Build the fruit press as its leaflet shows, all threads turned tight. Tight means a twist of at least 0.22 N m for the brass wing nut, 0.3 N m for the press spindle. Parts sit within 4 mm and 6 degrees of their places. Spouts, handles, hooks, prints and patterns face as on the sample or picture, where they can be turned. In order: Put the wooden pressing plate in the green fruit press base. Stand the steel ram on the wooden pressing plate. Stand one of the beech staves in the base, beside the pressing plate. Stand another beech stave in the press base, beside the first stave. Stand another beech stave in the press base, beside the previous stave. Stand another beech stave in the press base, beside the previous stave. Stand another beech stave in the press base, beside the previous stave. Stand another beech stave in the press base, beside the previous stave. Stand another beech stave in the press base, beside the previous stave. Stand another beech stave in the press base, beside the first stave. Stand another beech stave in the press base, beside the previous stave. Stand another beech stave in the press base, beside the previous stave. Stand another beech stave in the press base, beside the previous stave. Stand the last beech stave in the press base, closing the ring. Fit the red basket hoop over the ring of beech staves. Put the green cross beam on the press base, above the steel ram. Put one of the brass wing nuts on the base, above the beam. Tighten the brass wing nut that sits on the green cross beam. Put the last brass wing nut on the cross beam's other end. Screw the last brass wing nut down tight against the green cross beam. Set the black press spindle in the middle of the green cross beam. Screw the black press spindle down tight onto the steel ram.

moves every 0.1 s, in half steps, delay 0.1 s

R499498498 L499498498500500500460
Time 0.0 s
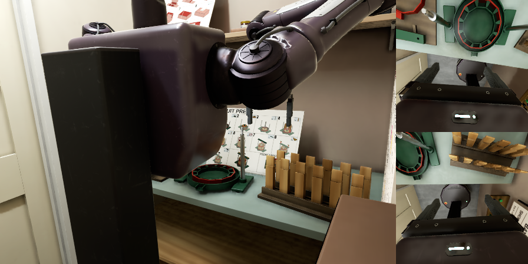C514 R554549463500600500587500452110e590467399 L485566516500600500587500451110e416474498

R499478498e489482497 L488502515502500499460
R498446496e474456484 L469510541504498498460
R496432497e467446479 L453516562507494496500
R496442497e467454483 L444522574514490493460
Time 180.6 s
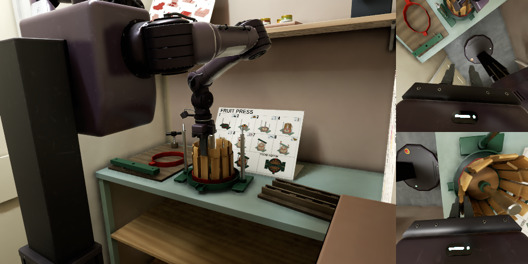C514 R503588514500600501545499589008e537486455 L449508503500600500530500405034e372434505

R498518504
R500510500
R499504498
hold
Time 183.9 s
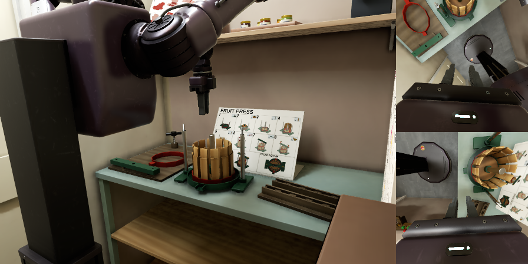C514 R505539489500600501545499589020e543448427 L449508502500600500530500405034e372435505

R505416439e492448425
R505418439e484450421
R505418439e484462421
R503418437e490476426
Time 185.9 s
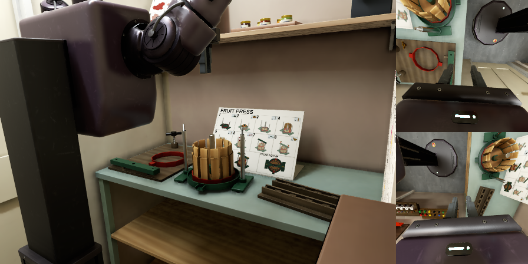C514 R507507465500600500545500589020e539435394 L445545530500600500438500422043e375451521

L493548535500538500500e508538525
L492548533500538500500e509540523
L494548532502538499500e505540520
L495548534502538499500e505542520
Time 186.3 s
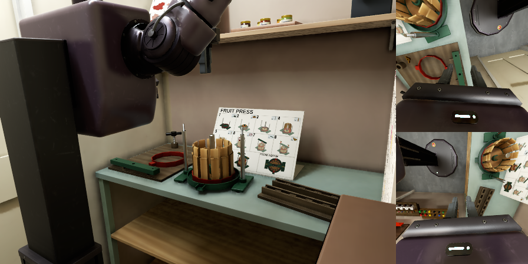C514 R507507465500600500545500589020e539435394 L444556538500600499418500443043e375460526

L495548534500536500500e507538519
L492548533500536500500e509540518
L493548535502538499500e509538515
L495548534502538499500e508538514
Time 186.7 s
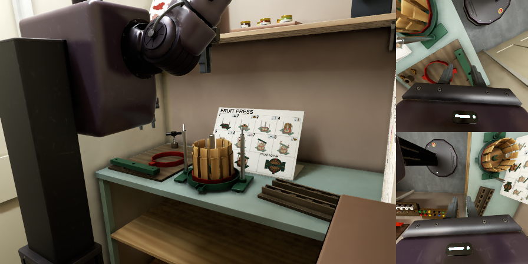C514 R507507465500600500545500589020e539435394 L443567546500600499405500468043e376469529

L495548534502538499500e513536513
L495548534502538499500e515534512
L494548532500538500500e516534511
L495548534500538500500e518534510
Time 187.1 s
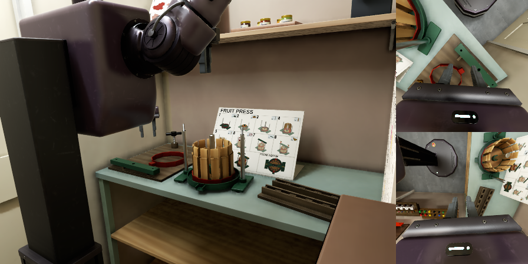C514 R507507465500600500545500589020e539435394 L442579554500600499400500497043e378476532

L495546534502538499500e515538509
L495546534502536499500e517532508
L492548533502536499500e526528508
L495548534503538501500e523532507
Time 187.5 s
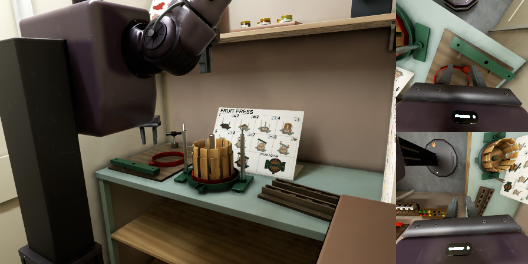C514 R507507465500600500545500589020e539435394 L440590562500600499403500525043e382483534

L495548534503538501500e523532507
L495548534500538500500
L493546535500538500500e532532506
L495548534500538500500e532542502
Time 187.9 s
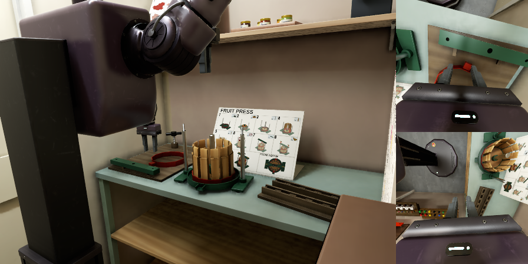C514 R507507465500600500545500589020e539435394 L439601570500600499415500552043e387490535

L494548532502536499500e530542503
L496544531502536499500e529540498
L493538528502532499500
L496520517502518499500
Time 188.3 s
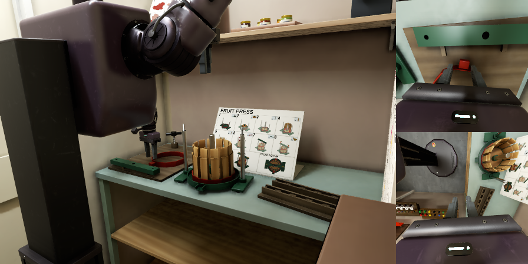C514 R507507465500600500545500589020e539435394 L438611577500600500431500573043e393498535

hold
hold
L500498496500500500500
hold
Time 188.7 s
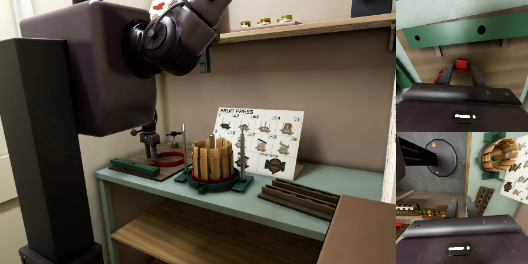C514 R507507465500600500545500589020e539435394 L438612578500600500433500574043e394499535

hold
L499498498
hold
L499498498
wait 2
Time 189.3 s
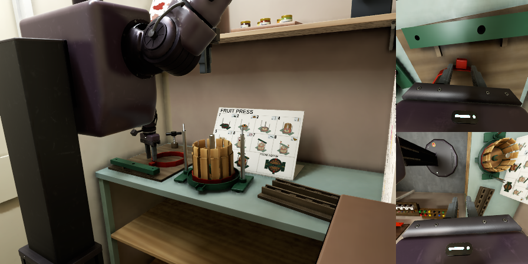C514 R507507465500600500545500589020e539435394 L438612578500600500433500574043e394499535

L499518498
L499538498500502500500
L498538497
L501528497
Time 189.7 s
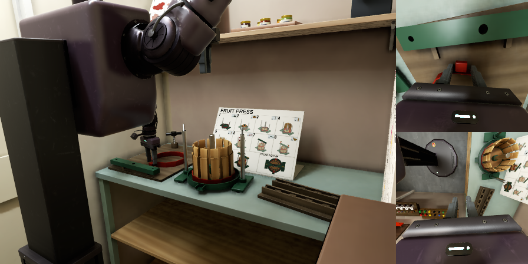C514 R507507465500600500545500589020e539435394 L438618578500600500434500575043e396503534

L501514497
hold
hold
L499496498500500500460
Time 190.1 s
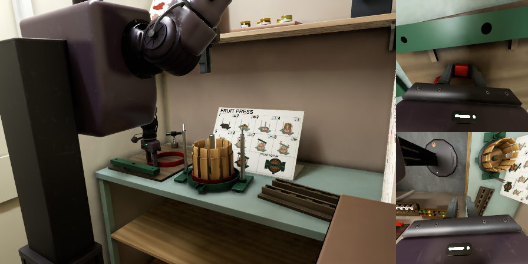C514 R507507465500600500545500589020e539435394 L438620578500600500434500575043e397504534

L499498498500500500460
L501498497500500500460
hold
L499496498500500500460
hold
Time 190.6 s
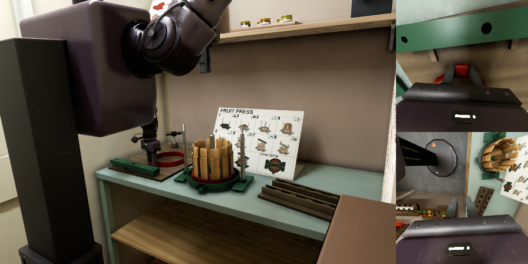C514 R507507465500600500545500589020e539435394 L438620578500600499434500575029e397504534

hold
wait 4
L500498496
L500492496
L501460494
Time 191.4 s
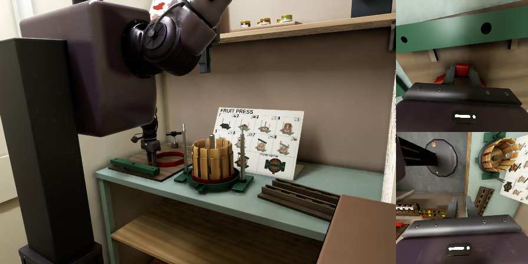C514 R507507465500600500545500589020e539435394 L438620578500600499434500575029e397504534

L506424494
L513400487
L517394478502500499500
L524394471
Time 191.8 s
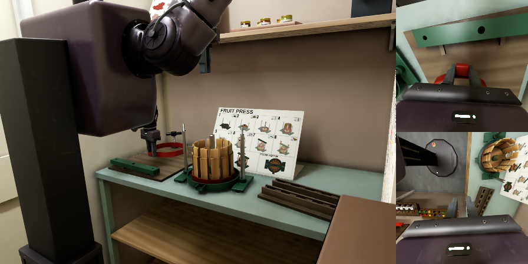C514 R507507465500600500545500589020e539435394 L440601576500600500434500575029e390493535

L531398467
L536402464e501450497
L540404459
L543406455
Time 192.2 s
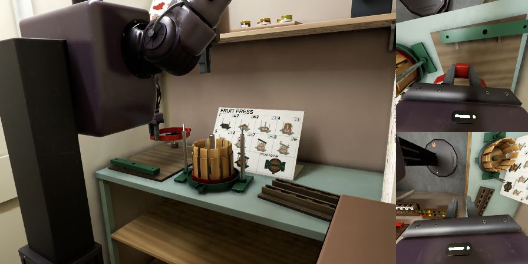C514 R507507465500600500545500589020e539435394 L448580568500600500434500575029e388481534

L548410452
L552416447e528450492
L554422443e535442488
L559428440e543444486
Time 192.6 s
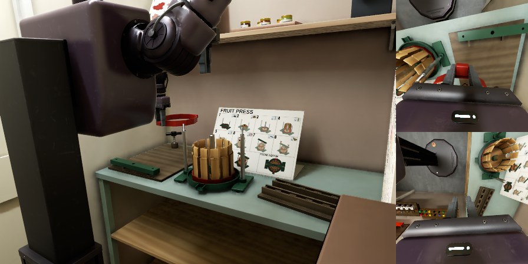C514 R507507465500600500545500589020e539435394 L459561557500600500434500575029e392471532

L565438437e551450483
L569450432e558454481
L573466427e560470482
L576482425
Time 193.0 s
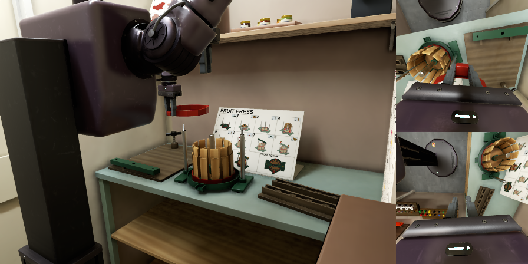C514 R507507465500600500545500589020e539435394 L474551543499600500434500575029e404461528

L575500423e569494483
L569518425502492499500e572498479
L563534426502482499500e569514483
L553554430501474497500e563536492
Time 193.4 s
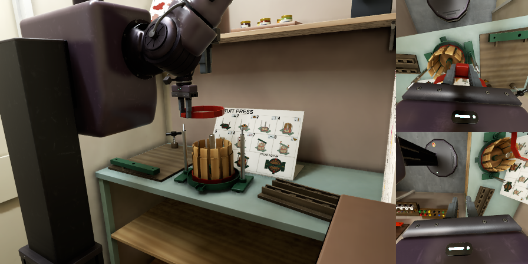C514 R507507464500600500545500589020e539435394 L489555526499600500429499570029e419461524

L545570435501470497500
L533580442501470497500
L526582447501470497500
L520568457501476497500
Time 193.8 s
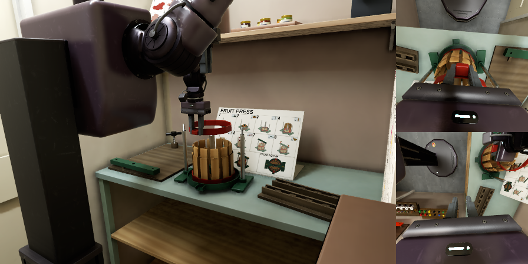C514 R507507464500600500545500589020e539435394 L498572513499600499414500552029e431473523

L516548469502484499500
L507522484502492499500
R496498498 L500504496
hold
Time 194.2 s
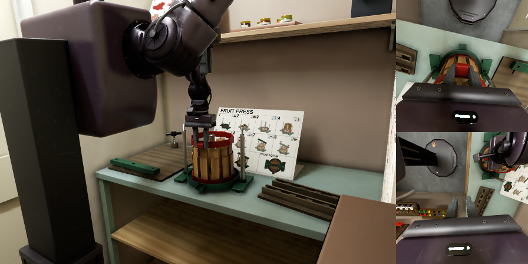C514 R508507464500600500545500589020e539435394 L501579509499600499411500545029e435478522

hold
hold
L497496499503500498500
L497502499
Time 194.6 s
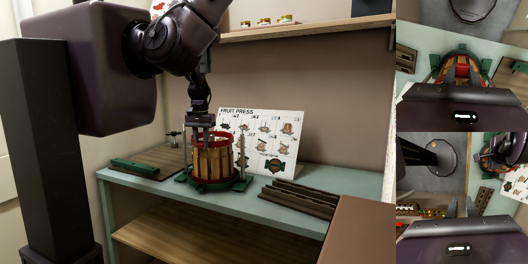C514 R507507464500600500545500590020e539435394 L501579509500600500411500545029e434478522

L497512499
L496518500
L496518500
L497520499
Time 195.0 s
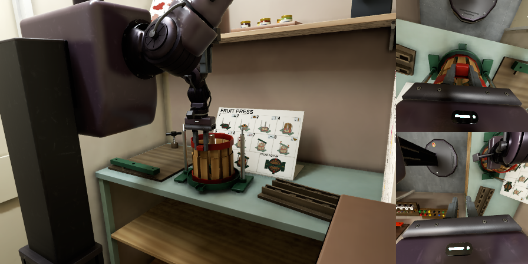C514 R508507464500600500545500589020e539435394 L501583509500600500411500545029e435480522

L497526499
L497530499
L497528499
L497520499
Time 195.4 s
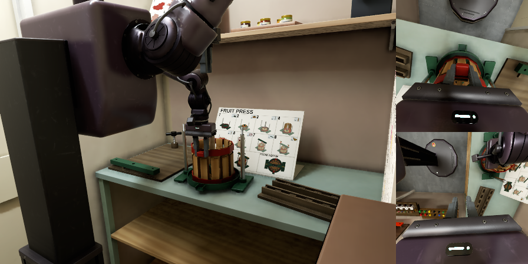C514 R508507464500600500545500589020e539435394 L501589509500600500411500545029e436485522

hold
hold
hold
L497500499500500500511
hold
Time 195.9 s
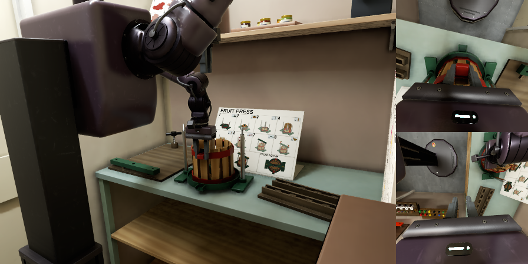C514 R507507464500600500545500589020e539435394 L501590509500600500411500545029e436485522

hold
hold
hold
L497500499
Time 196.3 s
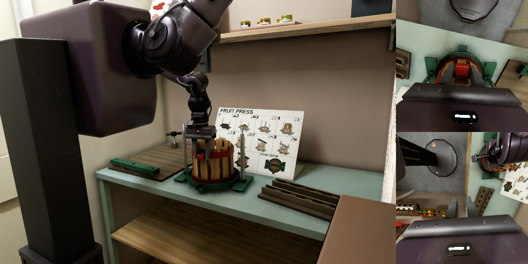C514 R507507464500600500545500589020e539435394 L501590509500600500411500545040e436485522

hold
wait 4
L496498500
hold
hold
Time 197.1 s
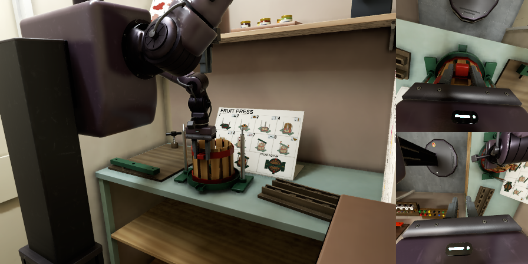C514 R508507464500600500545500589020e539435394 L501591510500600500411500545040e436485522

hold
L497468499e499478498
L494436501500498500513e491458501
L480420513500490500500
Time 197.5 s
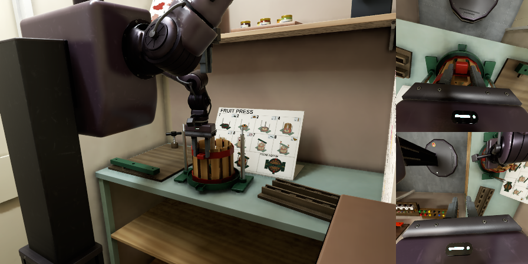C514 R508507464500600500545500589020e539435394 L500584510500600500410500545040e435480522

L461422524500480500500
L438440540500472500500
L422462553498466501500
L416486558498464501500
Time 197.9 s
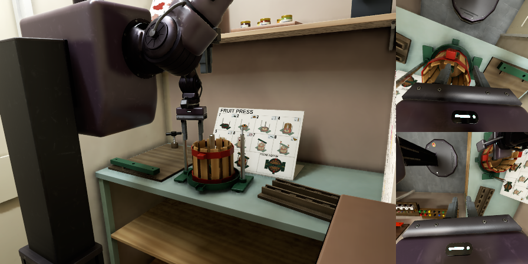C514 R507507464500600500545500589020e539435394 L489571518500600500403500526053e420474529

L414504560500464500500
L415518557500464500500e424508518
L418526553500464500500
L418532553501464502500
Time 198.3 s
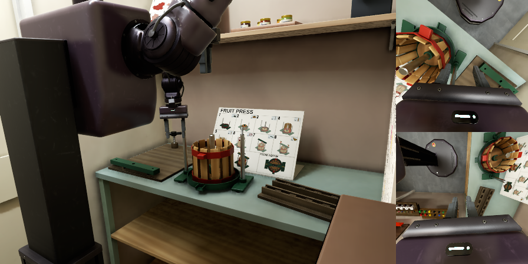C514 R507507464500600500545500589020e539435394 L470574531500600500400500498053e402475533

L419536555501464502500
L420540554500464500500
L422540553500464500500
L422542553500466500500e447520497
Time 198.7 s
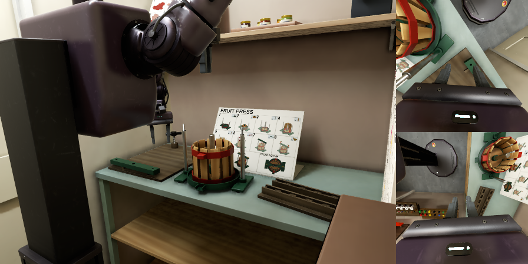C514 R507507465500600500545500589020e539435394 L453583543500600500404500471053e387481534

L424544552502464499500e455516495
L424544552503464501500e459522495
L424544552500464500500
L425548553500464500500
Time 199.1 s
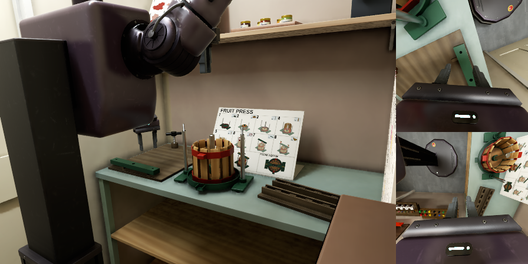C514 R507507464500600500545500589020e539435394 L436593555500600500416500446053e376486533

L428550551500464500500
L432552549500464500500
L436554544503466501500
L451546535503474501500
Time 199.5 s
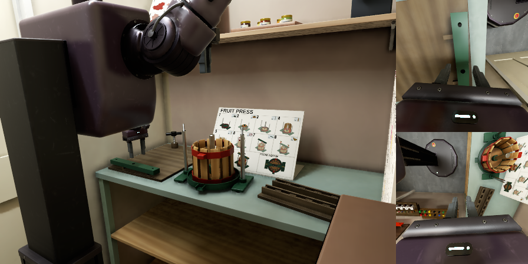C514 R507507465500600500545500589020e539435394 L421605567500600500433500425053e371492531

L465534524500482500500
L483518510500490500500
hold
hold
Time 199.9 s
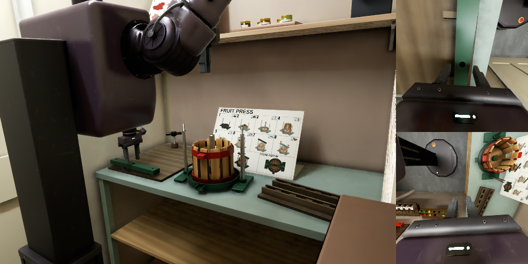C514 R507507465500600500545500589020e539435394 L416610570500600500440500420053e371495531

hold
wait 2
L502498496
L504498495
hold
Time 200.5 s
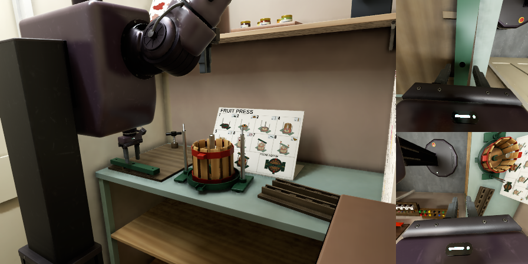C514 R507507465500600500545500589020e539435394 L416610570500600500440500420053e371495531

hold
hold
L501514494e514504503
L505530492e522512505
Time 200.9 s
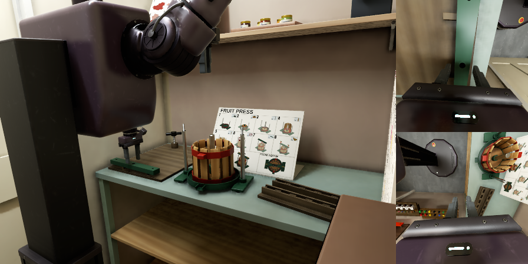C514 R507507465500600500545500589020e539435394 L417611570500600500440500420053e372495531

L506534494e521518504
L501528497e515518502
L501514497e510512501
L501502497e507500500
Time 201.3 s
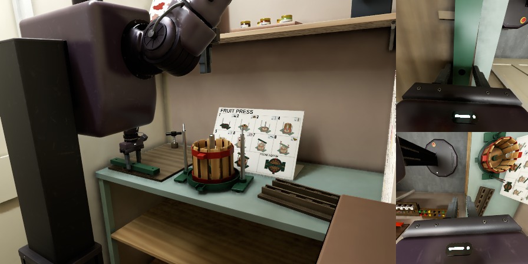C514 R507507465500600500545500589020e539435394 L417618569500600500440500420053e374499532

hold
L501496497502500499460
L499498498500500500460
L499498498500500500460
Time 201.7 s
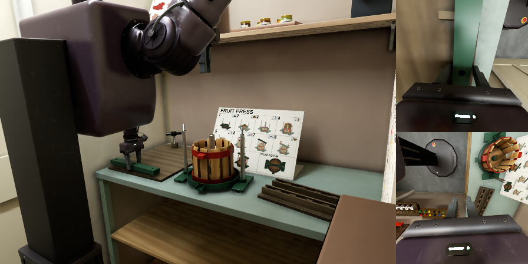C514 R507507465500600500545500590020e539435394 L417618569500600500440500420048e375498532

L501498497500500500460
L501498497500500500490
L501498497500500500490
L501498497500500500490
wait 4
L509466492
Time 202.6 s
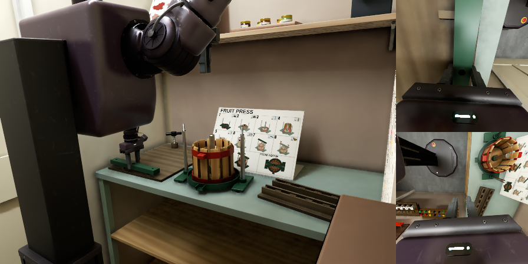C514 R507507465500600500545500589020e539435394 L417618569500600500440500420040e375498532

L523434484
L544416473
L557412458
L565414453502496499500
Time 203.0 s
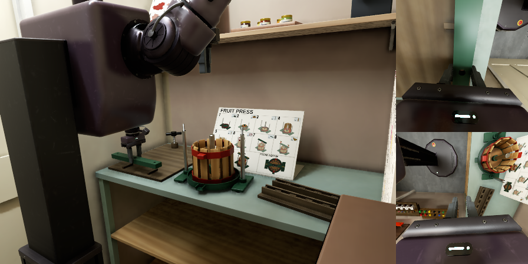C514 R507507465500600500545500589020e539435394 L423605565500600500440500420040e372492532

L567420452500490500500
L561420451500482500500e522470505
L555416452500474500500e517468504
L548412452500470500500e515472502
